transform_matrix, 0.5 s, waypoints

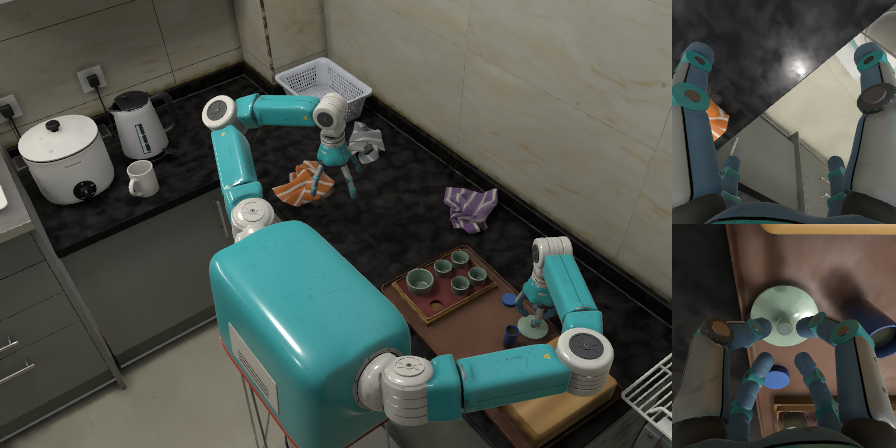R 528 -205 63, 0 1 -100, -64 77 1, 32, tips 0 -23 123, 23 0 123, 0 22 123, -22 0 123. L 339 331 242, 0 1 -100, 0 -100 -1, 126, tips 0 73 123, 73 0 123, 0 -73 123, -73 0 123. Base. Camera -329 -707 1259, 39 61 -69, 81 -59 -7
right matrix: -0.771 -0.636 -0.002 0.528 -0.636 0.771 0.005 -0.205 -0.002 0.005 -1.000 0.063; gripper: 0.032; thumb: 0.000 -0.023 0.123; index: 0.023 0.000 0.123; middle: 0.000 0.022 0.123; ring: -0.022 0.000 0.123
left matrix: 1.000 0.001 0.001 0.339 0.001 -1.000 0.007 0.331 0.001 -0.007 -1.000 0.242; gripper: 0.126; thumb: 0.000 0.073 0.123; index: 0.073 0.000 0.123; middle: 0.000 -0.073 0.123; ring: -0.073 0.000 0.123
base: 0.000 0.000 0.000

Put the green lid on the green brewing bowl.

right matrix: -0.771 -0.637 -0.001 0.527 -0.637 0.771 0.005 -0.205 -0.002 0.005 -1.000 0.032; thumb: 0.000 -0.023 0.124; index: 0.023 0.000 0.124; ring: -0.023 0.000 0.123
